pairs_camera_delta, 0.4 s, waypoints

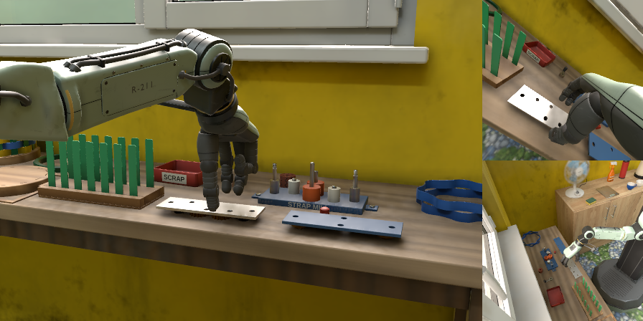R -30 53 900, 1 97 26, 34 -24 91, 68, tips 20 13 149, 31 99 150, 8 99 150, -13 48 80. Camera 304, 0 -97 -23

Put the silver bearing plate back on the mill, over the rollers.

position x=+0 y=+22 z=+5 rotation rx=+0.0 ry=-0.9 rz=-0.3 grip=-1 thumb thumb_x=+0 thumb_y=+0 thumb_z=+0 index index_x=+0 index_y=+0 index_z=+0 middle middle_x=+0 middle_y=+0 middle_z=+0 ring ring_x=+0 ring_y=+0 ring_z=+0
